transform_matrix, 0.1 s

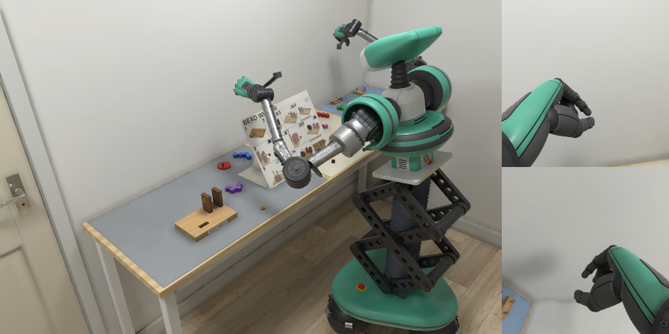R 658 -475 1157, 19 -71 -68, 96 0 27, 13, tips 15 27 125, 15 66 126, 6 44 75, -10 40 66, -22 39 60. L 600 273 1130, 56 -55 -62, -81 -20 -55, 0, tips 16 -38 125, 16 -56 126, 6 -43 74, -10 -40 66, -21 -39 60. Base. Camera -709 1462 1773, 65 -58 -50, -69 -72 -6
right matrix: 0.187 0.964 0.189 0.658 0.708 0.001 -0.706 -0.475 -0.681 0.266 -0.682 1.157; gripper: 0.013; thumb: 0.015 0.027 0.125; index: 0.015 0.066 0.126; middle: 0.006 0.044 0.075; ring: -0.010 0.040 0.066; little: -0.022 0.039 0.060
left matrix: -0.186 -0.810 0.556 0.600 -0.809 -0.195 -0.555 0.273 0.558 -0.553 -0.619 1.130; gripper: 0.000; thumb: 0.016 -0.038 0.125; index: 0.016 -0.056 0.126; middle: 0.006 -0.043 0.074; ring: -0.010 -0.040 0.066; little: -0.021 -0.039 0.060
base: 0.000 0.000 0.000

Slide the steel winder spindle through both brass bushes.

right matrix: 0.187 0.964 0.189 0.660 0.708 0.001 -0.706 -0.474 -0.681 0.266 -0.682 1.149; index: 0.015 0.067 0.126; middle: 0.006 0.043 0.075; ring: -0.010 0.040 0.067
left matrix: -0.186 -0.810 0.556 0.600 -0.809 -0.195 -0.555 0.273 0.558 -0.553 -0.618 1.130; thumb: 0.015 -0.037 0.124; index: 0.016 -0.056 0.125
